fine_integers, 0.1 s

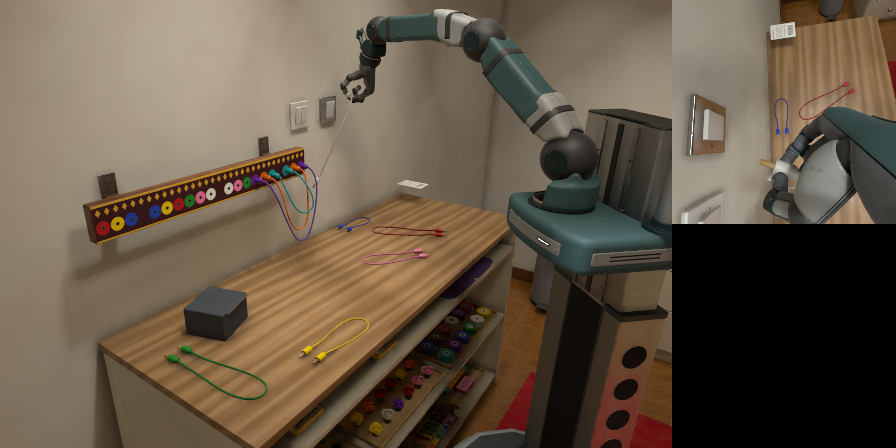R 444 -623 1300, 76 -27 -59, -65 -26 -71, 3, tips 18 33 106, 18 58 108, 7 45 63. Base. Camera 716 963 1506, -14 -92 -37, -99 15 0
44440,-62336,129994,-19169,16698,-11980,319,1774,3342,10606,1822,5821,10826,677,4503,6307,0,0,0

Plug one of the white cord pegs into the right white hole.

44456,-62307,130001,-19179,16705,-11978,0,1871,4311,10126,2028,4749,10226,676,4507,6384,-2,0,396
